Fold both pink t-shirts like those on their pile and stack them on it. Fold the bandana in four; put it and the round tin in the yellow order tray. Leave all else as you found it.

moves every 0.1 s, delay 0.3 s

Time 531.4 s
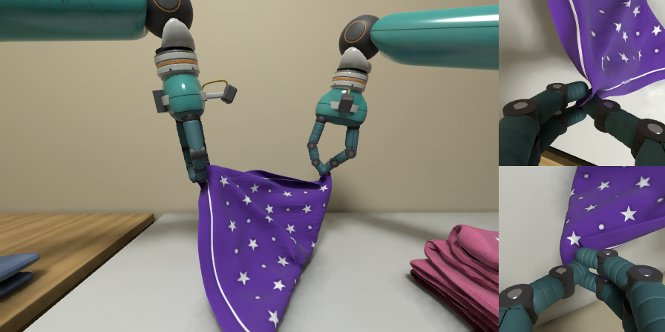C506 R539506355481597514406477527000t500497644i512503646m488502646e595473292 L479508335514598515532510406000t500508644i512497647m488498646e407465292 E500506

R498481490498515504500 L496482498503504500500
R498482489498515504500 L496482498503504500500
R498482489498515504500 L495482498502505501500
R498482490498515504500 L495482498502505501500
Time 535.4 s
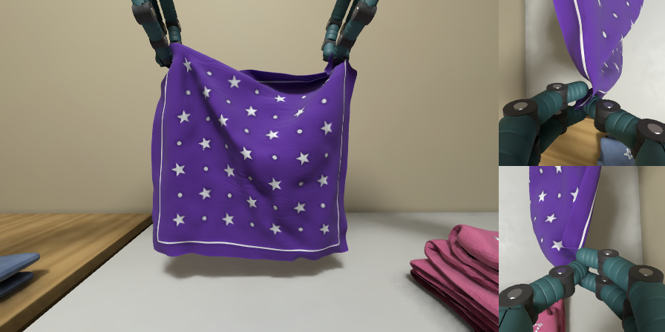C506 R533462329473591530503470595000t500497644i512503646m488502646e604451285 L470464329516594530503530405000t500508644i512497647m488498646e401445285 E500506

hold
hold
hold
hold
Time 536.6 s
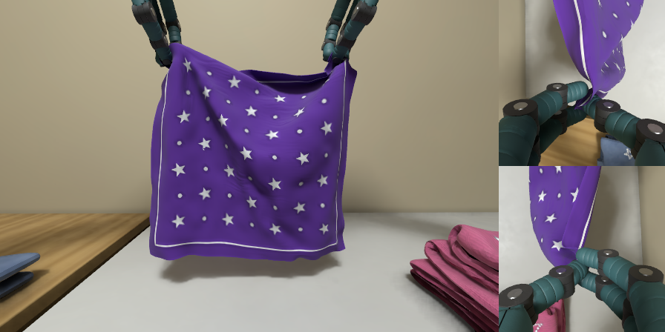C506 R533462329473591530503470595000t500497644i512503646m488502646e604451285 L470464329516594530503530405000t500508644i512497647m488498646e401445285 E500506

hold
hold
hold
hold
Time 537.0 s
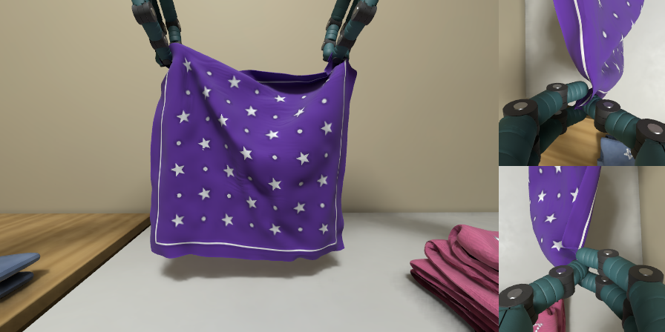C506 R533462329473591530503470595000t500497644i512503646m488502646e604451285 L470464329516594530503530405000t500508644i512497647m488498646e401445285 E500506

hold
E500508
E500532
E500562
E500585
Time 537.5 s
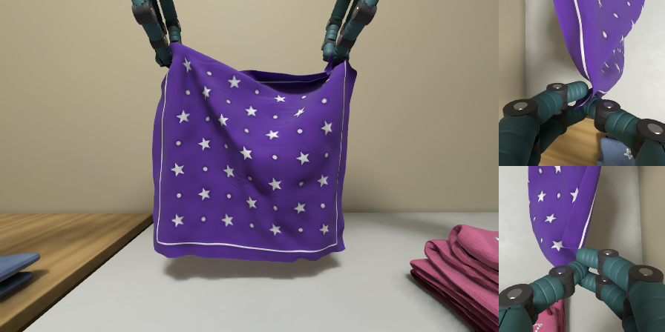C506 R533462329473591530503470595000t500497644i512503646m488502646e604451285 L470464329516594530503530405000t500508644i512497647m488498646e401445285 E500506

E500589
E500569
hold
hold
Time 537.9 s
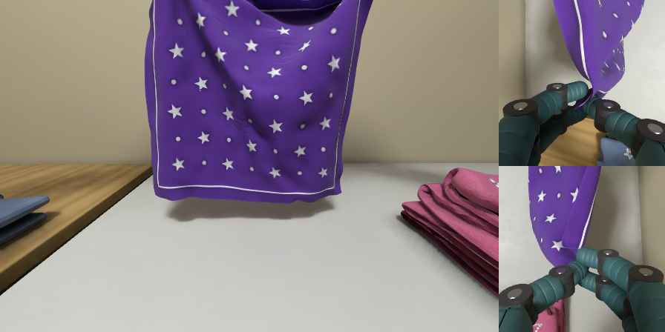C521 R532457330473591530503470595000t500497644i512503646m488502646e604445286 L469459329516594530503530405000t500508644i512497647m488498646e400439285 E500521

hold
hold
hold
hold
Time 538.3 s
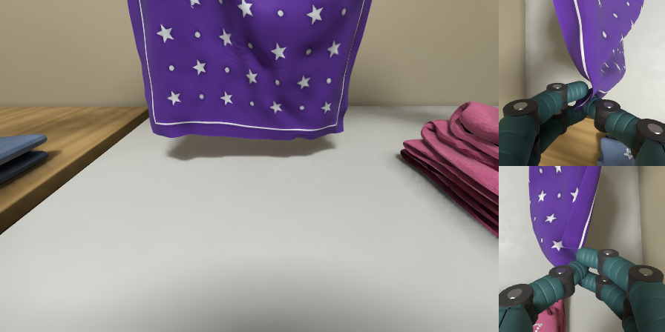C532 R532452332473591530503470595000t500497644i512503646m488502646e604441288 L469455331516594530504530405000t500508644i512497647m488498646e400435286 E500531

hold
R500500497 L499500497
R501501493 L498501494501500499500
R501501489501501500500 L498501490
R501502486 L497502487
R501502483501500499500 L496502485501500500500
R501503481 L496503482
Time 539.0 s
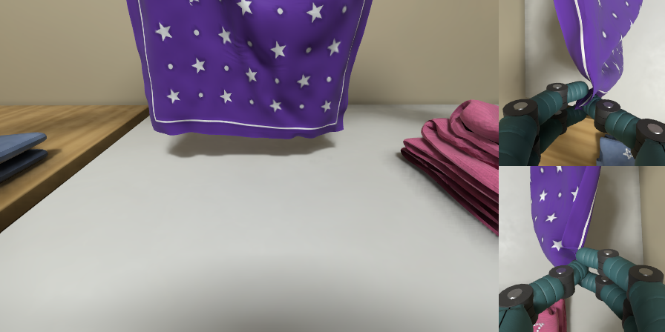C532 R532453330473591530503470595000t500497644i512503646m488502646e604441287 L469455329516594531504531405000t500508644i512497647m488498646e399435285 E500531

R502503479 L496503480501500500500e488496490
R502503478500501499500 L496503480e488497490
R502503478501501499500 L496502479501500500500
R501503479 L497503479
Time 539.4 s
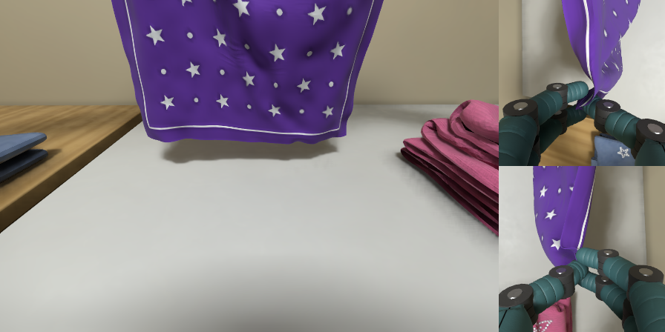C532 R533454323474591532503468595000t500497644i512503646m488502646e607441285 L467456323517593532504532405000t500508644i512497647m488498646e395435283 E500531

R501503478501500499500 L497503479501500499500
R502503478 L498504479
R501503478 L498503478501500500500
R501503478500501500500 L499503478
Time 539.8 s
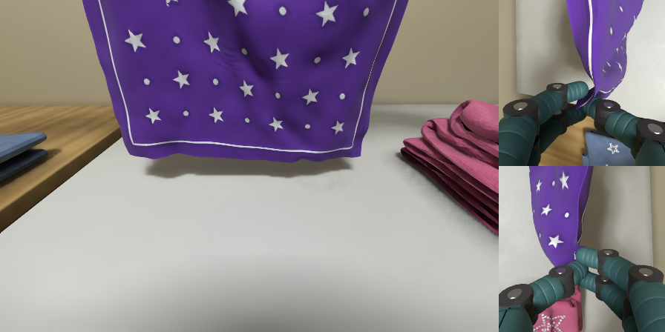C532 R534455314475591533503467594000t500497644i512503646m488502646e611441282 L466457314516593534504534406000t500508644i512497647m488498646e391434279 E500531

R502503478501501500500 L499503478501500500500
R502503478501500500500 L499503478
R502503479 L499503479
R501503480500500500500 L499503480500500500500
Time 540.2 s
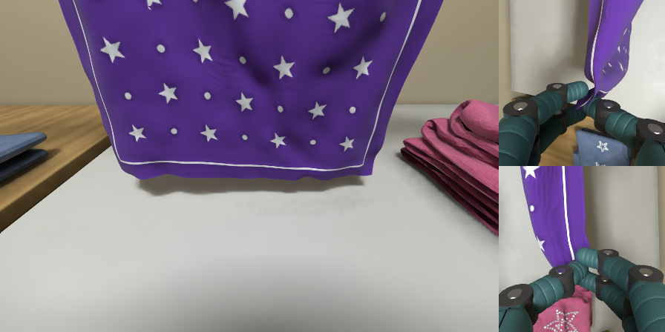C532 R534456304475591535504465594000t500497644i512503646m488502646e614440279 L465458304517592535504535407000t500508644i512497647m488498646e387434275 E500531

R501503483 L499503482501500500500
R501503485501500500500 L499502485e497494493
R501502489 L500501489
R501501491 L500501492
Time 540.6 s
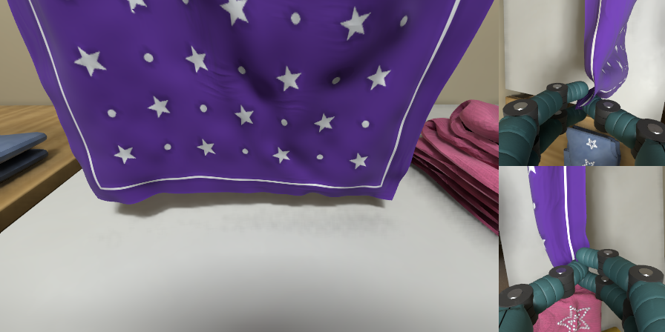C532 R535458295475590536503464593000t500497644i512503646m488502646e616438276 L465460295517592537505536407000t500508644i512497647m488498646e385432273 E500531

L500501496
hold
hold
hold
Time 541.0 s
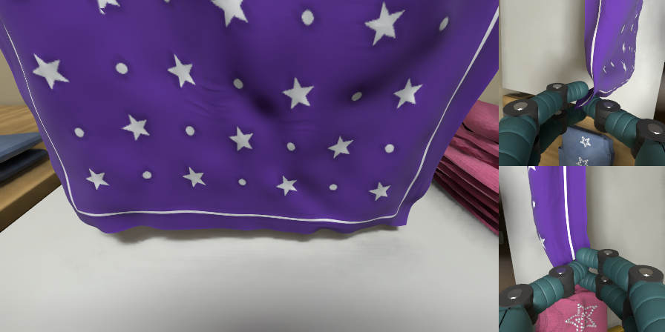C532 R535459290475590537503463593000t500497644i512503646m488502646e617437275 L465460290517591538505537407000t500508644i512497647m488498646e384431271 E500531

hold
hold
hold
hold
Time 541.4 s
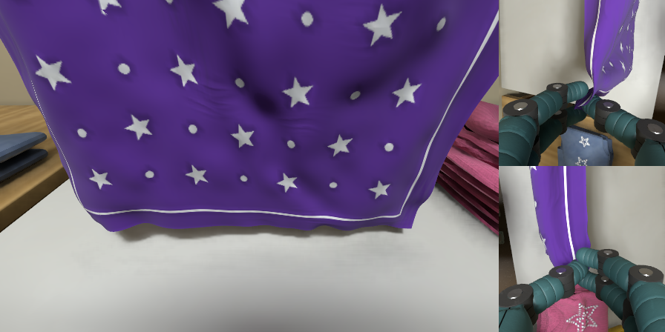C532 R535458289475590537503463593000t500497644i512503646m488502646e617437274 L465461289517591537505537407000t500508644i512497647m488498646e384431270 E500531

hold
hold
hold
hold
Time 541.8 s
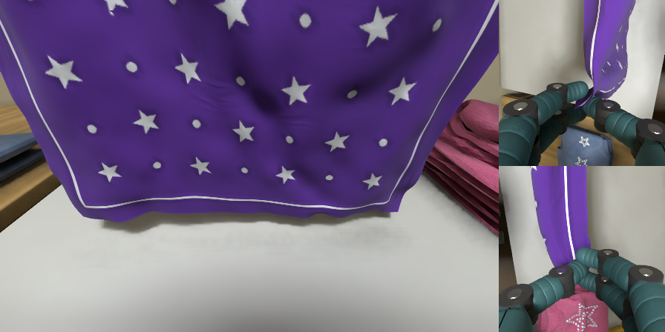C532 R535459289475590537503463593000t500497644i512503646m488502646e617437274 L465461289517591537505537407000t500508644i512497647m488498646e384431271 E500531

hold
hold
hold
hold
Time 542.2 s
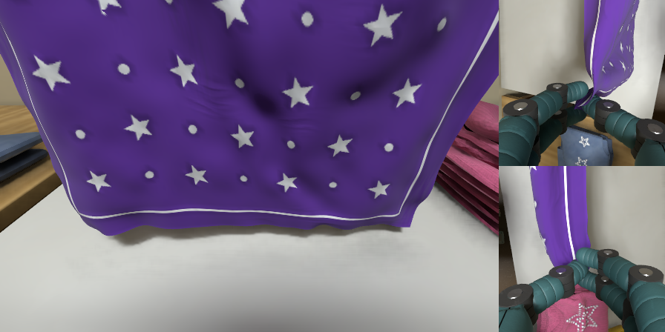C532 R535459289475590537503463593000t500497644i512503646m488502646e617437274 L465461289517591537505537407000t500508644i512497647m488498646e384431271 E500531

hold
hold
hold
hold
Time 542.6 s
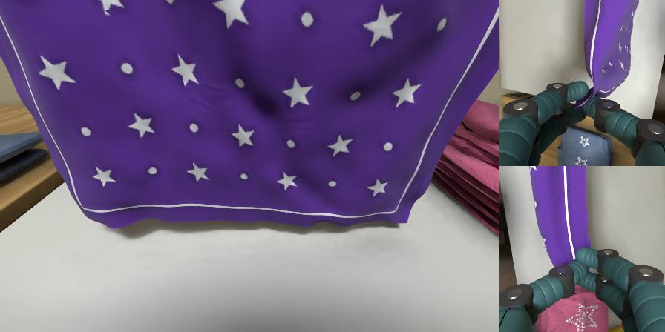C532 R535459289475590537503463593000t500497644i512503646m488502646e617437274 L465461289517591537505537407000t500508644i512497647m488498646e384431271 E500531

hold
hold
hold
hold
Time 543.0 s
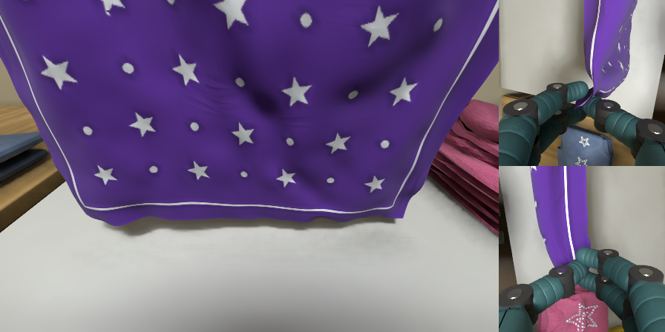C532 R535459289475590537503463593000t500497644i512503646m488502646e617437274 L465461289517591537505537407000t500508644i512497647m488498646e384431271 E500531

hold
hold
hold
R500502500 L500502501
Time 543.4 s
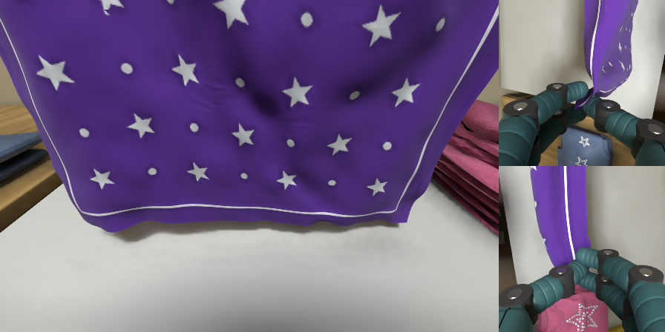C532 R535459289475590537503463593000t500497644i512503646m488502646e617437274 L465461289517591537505537407000t500508644i512497647m488498646e384431271 E500531

R500505502 L500505502
R500506503499501500500 L500506503
R500507504 L500507504499500500500
R499508505498500500500 L500508505
R500509506 L500509506498501500500
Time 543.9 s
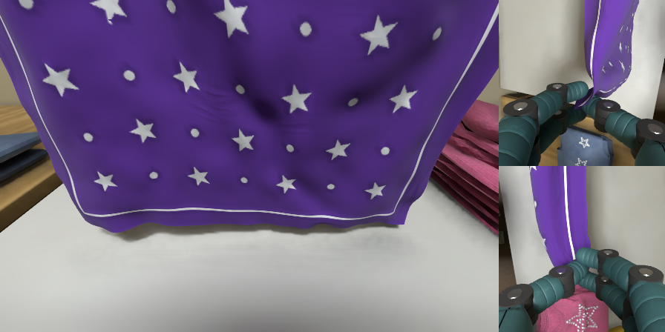C532 R535460290476590537503463593000t500497644i512503646m488502646e618438274 L465462290517591537505537407000t500508644i512497647m488498646e384431271 E500531

R500508508498500500500 L500508508498501500500
R500507510498500500500 L500507510498500500500
R500506512498500500500 L500506513498500500500
R500506515498500500500 L500506515498500500500
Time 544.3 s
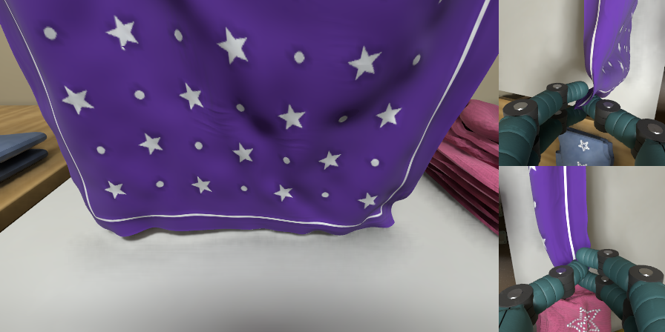C532 R535463292476591534504465594000t500497644i512503646m488502646e618440275 L465465292517592535504534406000t500508644i512497647m488498646e384433271 E500531

R500506517498500500500 L500506517498500500500
R500506518497500500500 L500506518497500500500
R500507517497500500500 L500507518497500500500
R500509516498499500500 L500508517498500500500
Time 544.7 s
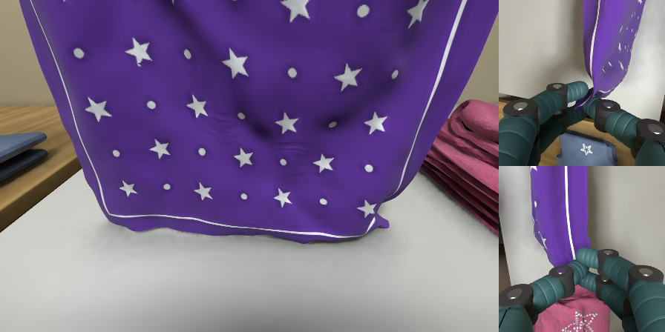C532 R535466298476592531503469595000t500497644i512503646m488502646e617443276 L465468298517593532504531405000t500508644i512497647m488498646e384436273 E500531

R500509515498499500500 L500509515498500500500
R500509515498500500500 L500510515498501500500
R500510515498500500500 L500510515498501500500
R499511515497500500500 L500511515498500500500
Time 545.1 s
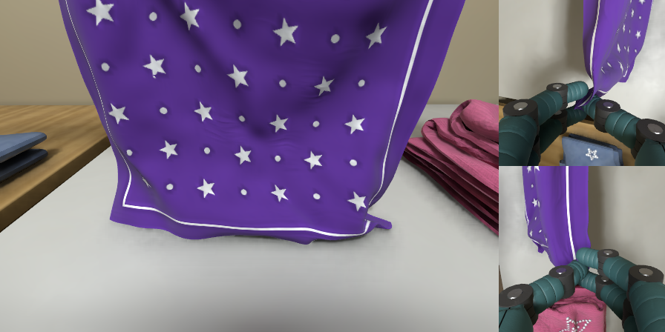C532 R535470305476593527502473596000t500497644i512503646m488502646e616446278 L464471305517595528504527404000t500508644i512497647m488498646e385440276 E500531

R499511515497500500500 L500511515498500500500
R500511514498500500500 L500511515497500500500e503504504
R500511513498500500500 L500512514
R500512513498500500500 L500512513498500500500
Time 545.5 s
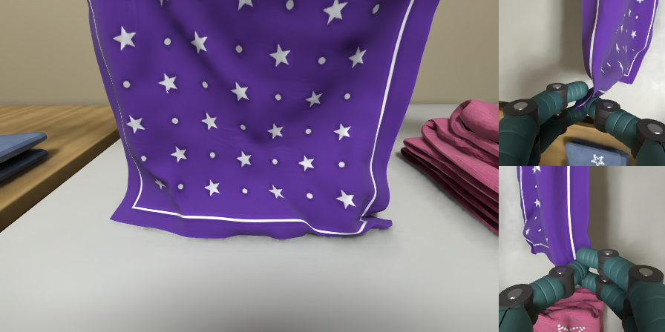C532 R535474312476594523502477597000t500497643i512503646m488502646e615450281 L464476312517595524503524403000t500508644i512497647m488498646e387443278 E500531

R500513514498500500500 L499513513498500500500
R500513513498500500500 L500512513498500500500
R500513513498500500500e498504502 L500513513498500500500
R500513512498500500500 L500513512498501500500
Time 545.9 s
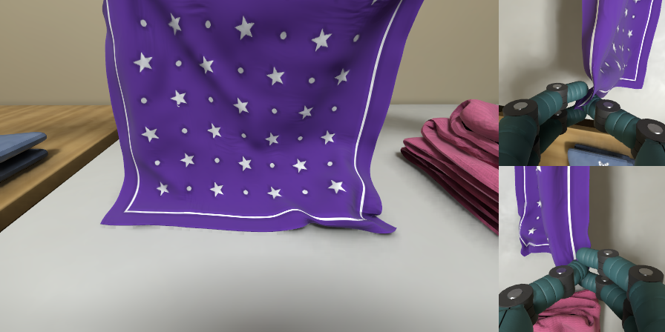C532 R535479318476595520501480598000t500497643i512503646m488502647e613453282 L464481318517596520503520402000t500508644i512497647m488498646e388445280 E500531

R500513512498500500500 L500513512498501500500
R500514512498500500500 L500514512498500500500
R500513512498500500500 L500514512498500500500
R500514511498500500500 L500514511498500500500
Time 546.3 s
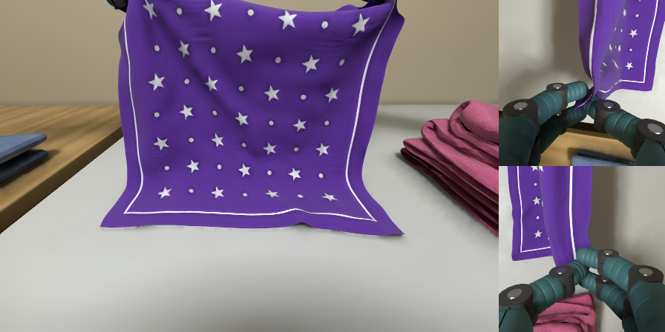C532 R535485323476596516501484599000t500497643i512503646m488502647e612456284 L464487323518597517502517401000t500508644i512497647m488498646e389449282 E500531

R500514510497500500500 L500514510498500500500
R500513509 L500513510497500500500
R500512509498500500500 L500512510
R500512508498500500500 L500512508498500500500
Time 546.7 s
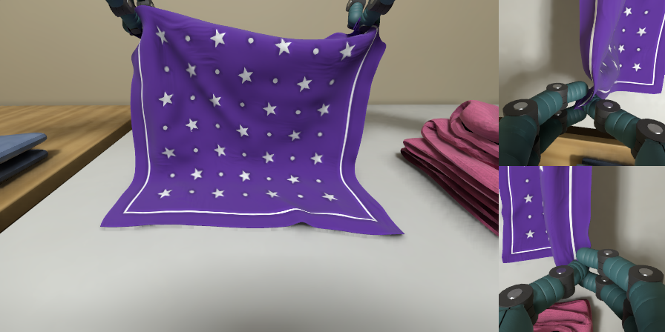C532 R535491328476596513501487599000t500497643i512503646m488502647e610459285 L464493328518598513502513401000t500508644i512497647m488498646e391452284 E500531

R500511507498500500500 L500511507
R500509506 L500509506499501500500
R500508505499500500500 L500508504
R500507504 L500507504499500500500
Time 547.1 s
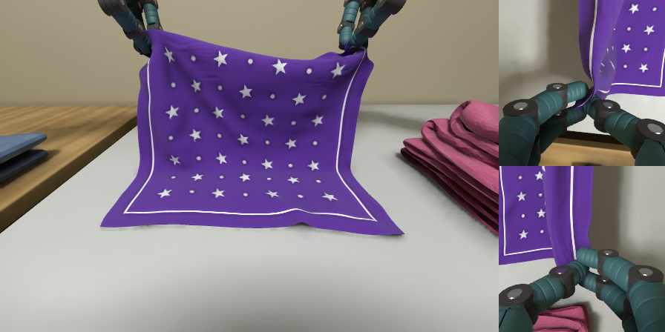C532 R535497332476597509500491600000t500497643i512503646m488502647e608462287 L464499332518598510503509400000t500508644i512497647m488498646e393455286 E500531

R500506503499500500500 L500506503
R500505502 L500505502499500500500
hold
hold
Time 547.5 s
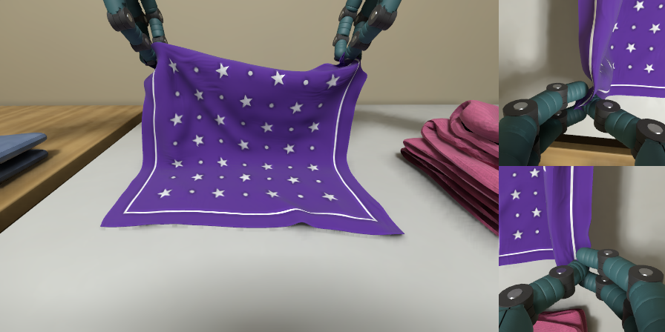C532 R535500334476597508500492600000t500497643i512503646m488502647e607464288 L464502334518598508502508400000t500508644i512497647m488498646e394457287 E500531

R500500500 L500500500
hold
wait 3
R500501498 L500501498
R500502496 L500502496
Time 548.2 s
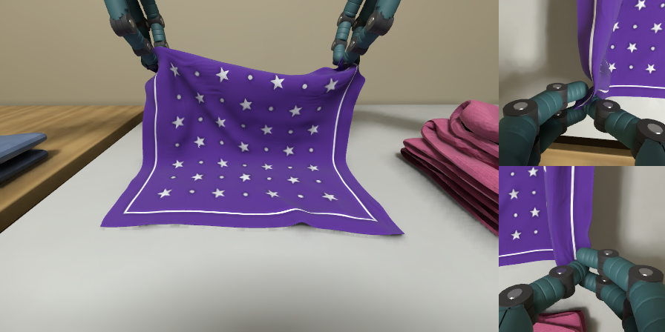C532 R535501334476597507500493600000t500497643i512503646m488502647e607465288 L464503334518598508502507400000t500508644i512497647m488498646e395458287 E500531

R500502494501500500500 L499502494501500501500
R500503492 L499503493502500501500
R500504490501500500500 L499505491
R500505489502500500500 L499505490502499500500
R500506488502500499500 L500505489502499501500
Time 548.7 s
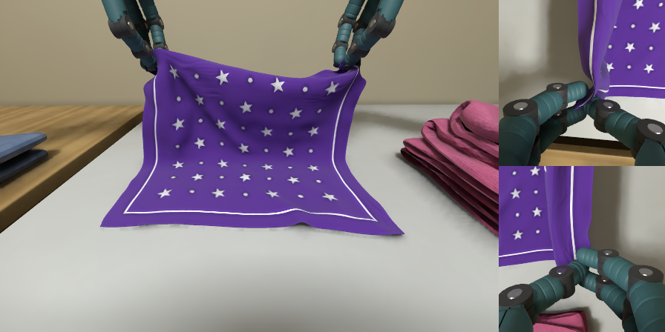C532 R535502333476597508500492600000t500497643i512503646m488502647e608465287 L464504333517598508502508400000t500508644i512497647m488498646e394458286 E500531

R501506487502500499500 L500506487502500501500
R501507486502501499500 L500508486503500501500
R500508485502501499500 L500508486503500501500
R500508484503500499500 L500508486503500500500
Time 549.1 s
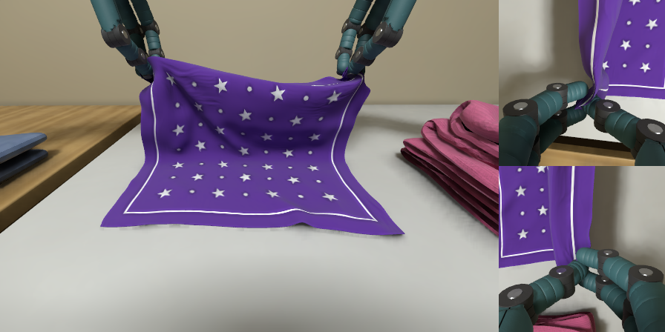C532 R535504328477597510500489599000t500497643i512503646m488502647e611466285 L464506329516598511502511401000t500508644i512497647m488498646e392459284 E500531

R500509484503500499500 L500508486503499500500
R500509484503501499500 L500509485503499501500
R500509485503501499500 L500509485503500501500
R500509485502500499500 L500509486503500501500
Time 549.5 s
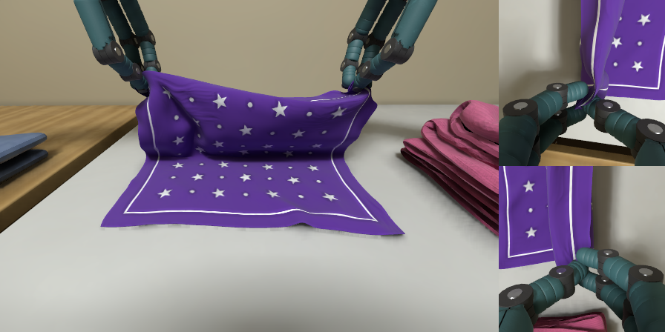C532 R535507322478596515500485599000t500497643i512503646m488502647e614467282 L464509322515598516502516401000t500508644i512497647m488498646e388460282 E500531

R500509486502500499500 L500509487502500501500
R500510486503501499500 L500510488502500501500
R500511487503501499500 L500511488503500500500
R500512487502500499500 L500512487503500500500
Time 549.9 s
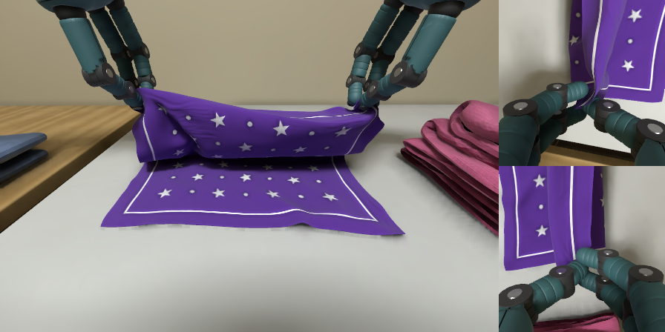C532 R535511315480596519500481598000t500497643i512503646m488502647e616468280 L464513316514597520503520402000t500508644i512497647m488498646e386461280 E500531

R500512487502500499500 L500512488502500501500
R500512487503501499500e503503497 L501512489502499501500
R500513488 L501513489503499501500e498504499
R500513489502500499500 L500514490503500501500
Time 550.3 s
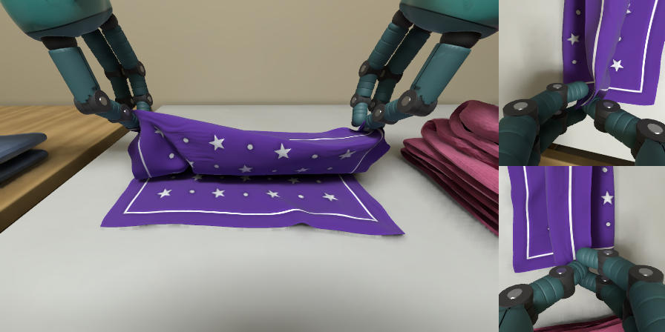C532 R535516310481595523501476597000t500497643i512503646m488502647e618470278 L464518311513596524503524403000t500508644i512497647m488498646e385463278 E500531

R500514490503500499500 L500513492503500501500
R500514491503500499500 L500515492502500501500
R500514492502500499500 L500514493502500501500
R500513494502501499500 L500512494502500500500
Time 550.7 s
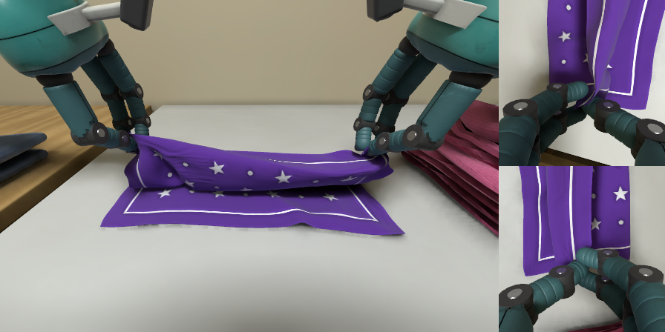C532 R535522304483595527501473596000t500497643i512503646m488502647e619472276 L464523306511595528503528404000t500508644i512497647m488498646e384465278 E500531

R500511495502501499500 L500511495502500500500
R500510496502500499500 L500510496502500501500
R500508496502500499500 L500509497502500501500
R500507497 L500507498
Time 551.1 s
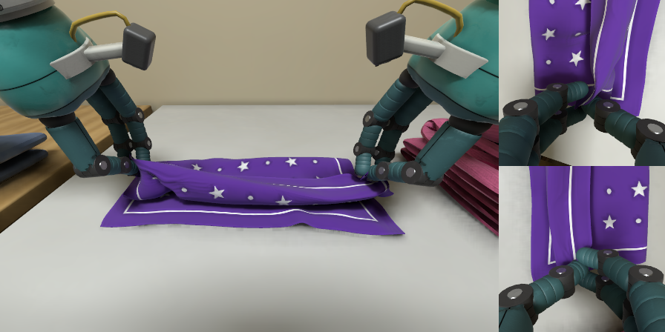C532 R535528301484594531501469595000t500497643i512503646m488502647e619477275 L464529303510594531503531405000t500508644i512497647m488498646e384470277 E500531

R500505498501500499500 L500505499501500500500
R500503500 L500503500
R500501500
hold
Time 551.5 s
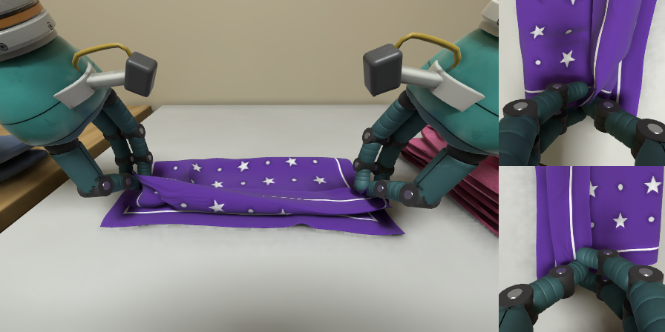C532 R535531300485593533501467594000t500497643i512503646m488502647e618480275 L464533302509594534503533406000t500508644i512497647m488498646e385473277 E500531

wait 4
R500498502 L500498501
R500496504499500501500 L500496503499500500500
R500493506 L500493506
R500492507498500500500 L500491507498500499500
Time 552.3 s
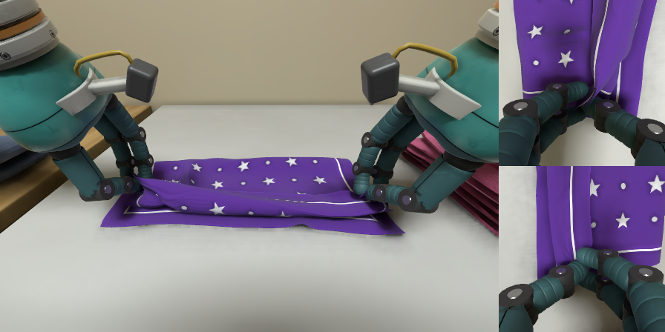C532 R535532299486593533501466594000t500497643i512503646m488502647e618480275 L464534302509594534503534406000t500508644i512497647m488498646e385473277 E500531

R500490509498500500500 L500490508498500499500
R500489511498500501500 L500489510497500500500
R500487512497500501500 L500487512497500500500
R501487513497500501500 L500486513497500499500
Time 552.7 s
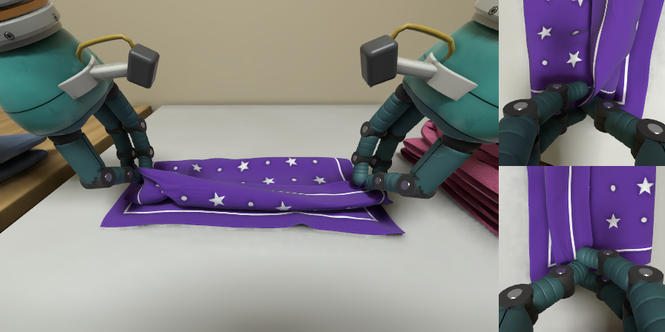C532 R535529302485594532501468595000t500497643i512503646m488502647e618478276 L464531304510594532503532405000t500508644i512497647m488498646e385471277 E500531

R500486514497500501500 L500487513497500499500
R500487515497500501500 L500486513496500499500
R500487515497500501500 L500487513496501499500
R500487515496500501500 L499487514497501499500
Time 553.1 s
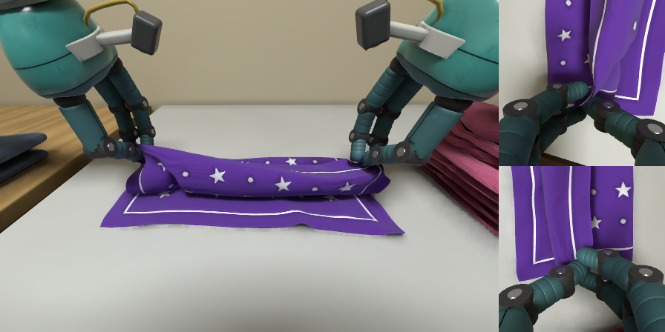C532 R535524307484595528501472596000t500497643i512503646m488502647e618474277 L464526309510595528503528404000t500508644i512497647m488498646e385467278 E500531

R500487515496499501500 L499487515497500499500
R500487516497499501500 L500487515497500500500
R500488516497500501500 L500488515496500500500
R500489516497500501500 L500489516496500499500
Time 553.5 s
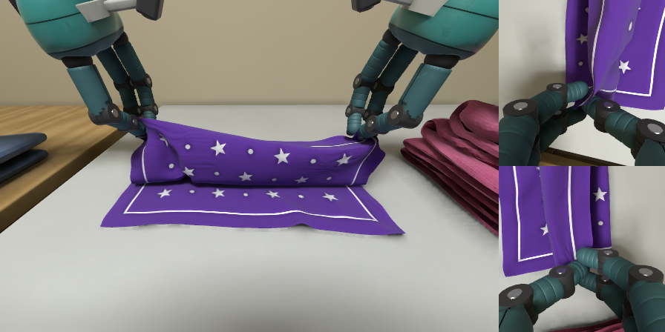C532 R535518313482596523501477597000t500497643i512503646m488502647e617471279 L464520314512597523503523403000t500508644i512497647m488498646e386464279 E500531

R500490517496500501500 L500490516497501499500
R500491518496500501500 L500491516497501499500
R500492518496499501500e492494508 L500492517496500500500
R500493518496499501500 L500493517496500500500
